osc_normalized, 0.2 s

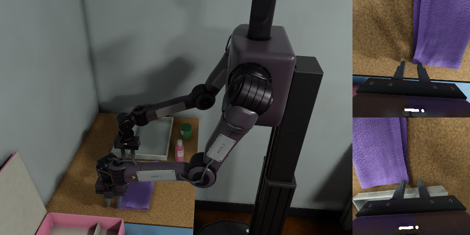R 557 -61 26, 0 0 -100, 100 6 0, 32. L 534 211 27, 0 0 -100, -100 -6 0, 32. Base. Camera 155 988 993, 14 -82 -55, -99 -17 1

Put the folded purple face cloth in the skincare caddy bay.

[0.012, -0.001, 0.074, 0.000, 0.000, 0.000, 0.41, 0.016, 0.009, 0.069, 0.000, 0.000, 0.000, 0.41, 0.000, 0.000, 0.000]
